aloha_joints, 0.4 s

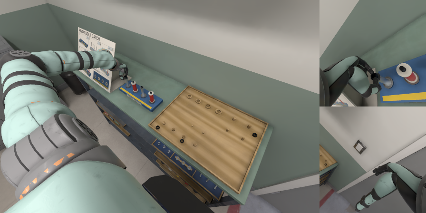R joints 104 99 -51 105 140 -118 75, 406 -350 507, 0 0 -100, 100 0 0, 81, tips 13 -10 103, 18 89 104, 3 90 105. L joints 13 96 -34 82 89 -36 41, 429 637 94, -2 0 -100, -90 -44 1, 5, tips 15 -25 90, 15 -50 91, 6 -36 54. Torso joints 277. Base. Head 40 47. Camera 99 52 580, 45 44 -78, 64 -76 -6
[0.229, 1.668, -0.594, 1.432, 1.545, -0.636, 0.722, 0.07, 0.015, -0.025, 0.090, 0.015, -0.050, 0.091, 0.006, -0.036, 0.054, 1.814, 1.724, -0.890, 1.833, 2.444, -2.054, 1.308, 1.00, 0.013, -0.010, 0.103, 0.018, 0.089, 0.104, 0.003, 0.090, 0.105, 0.277, 0.000, 0.000, 0.000, 0.701, 0.819]

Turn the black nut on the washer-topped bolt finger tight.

[0.189, 1.448, -0.267, 1.104, 2.252, -0.989, -0.524, 0.00, 0.015, -0.032, 0.088, 0.016, -0.044, 0.089, 0.006, -0.037, 0.054, 1.807, 1.728, -0.890, 1.837, 2.438, -2.045, 1.302, 1.00, 0.013, -0.010, 0.103, 0.018, 0.089, 0.104, 0.003, 0.090, 0.105, 0.279, 0.000, 0.000, 0.000, 0.701, 0.819]
